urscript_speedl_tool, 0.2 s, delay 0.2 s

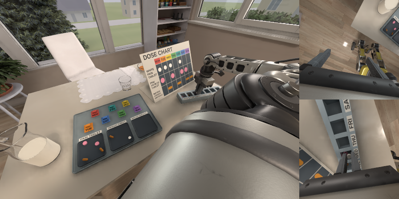R 313 428 488, 0 100 -1, 24 -1 -97, 13. L -360 126 -210, 0 100 0, 67 0 74, 110. Base. Head -48 46. Camera 1233, 0 72 70, 100 0 0

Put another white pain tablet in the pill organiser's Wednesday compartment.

speedl(in_tool([0.003, -0.001, 0.004, 0.00, 0.00, 0.00]), a=5) # right
rq_move(230) # right
speedl(in_tool([0.000, 0.000, 0.000, 0.00, 0.00, 0.00]), a=5) # left
rq_move(0) # left
set_base([0.000, 0.000, 0.00])
set_head([0.00, 0.00])
